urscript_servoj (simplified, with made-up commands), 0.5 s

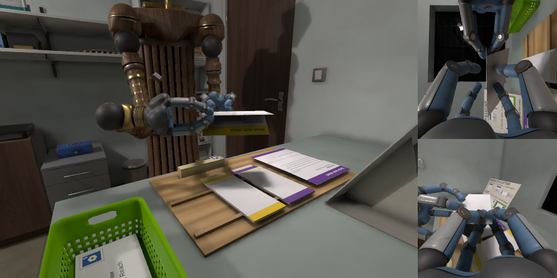R joints -18 23 35 91 76 -90 61, 761 -59 242, 33 94 -1, 70 -25 -67, 3, tips 0 -12 178, 10 -1 175, 1 11 177, -10 0 176. L joints -42 -8 18 123 -11 -25 58, 694 8 239, 94 -33 0, -23 -67 -70, 50, tips 0 35 179, 35 0 179, 0 -35 179, -35 0 179. Torso joints 393. Base. Camera 1309 -275 330, -90 35 -26, 37 93 -2
right: servoj([-0.3163, 0.3954, 0.6130, 1.5824, 1.3280, -1.5748, 1.0671])
right: rq_move(251)
right: set_thumb([0.000, -0.012, 0.178])
right: set_index([0.010, -0.001, 0.175])
right: set_middle([0.001, 0.011, 0.177])
right: set_ring([-0.010, 0.000, 0.176])
left: servoj([-0.7382, -0.1436, 0.3196, 2.1458, -0.1967, -0.4447, 1.0139])
left: rq_move(190)
left: set_thumb([0.000, 0.035, 0.179])
left: set_index([0.035, 0.000, 0.179])
left: set_middle([0.000, -0.035, 0.179])
left: set_ring([-0.035, 0.000, 0.179])
set_torso([0.393])
set_base([0.000, 0.000, 0.0000])

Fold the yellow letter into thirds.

right: servoj([-0.3158, 0.3961, 0.6129, 1.5814, 1.3281, -1.5757, 1.0664])
right: rq_move(255)
right: set_thumb([0.001, 0.001, 0.169])
right: set_index([0.000, 0.001, 0.169])
right: set_middle([0.003, 0.001, 0.171])
right: set_ring([0.009, -0.004, 0.163])
left: servoj([-0.7518, -0.0962, 0.3522, 2.2055, -0.0858, -0.6840, 0.9031])
left: rq_move(207)
left: set_thumb([0.000, 0.030, 0.179])
left: set_index([0.027, 0.000, 0.179])
left: set_middle([0.000, -0.027, 0.179])
set_base([0.000, 0.000, -0.0003])
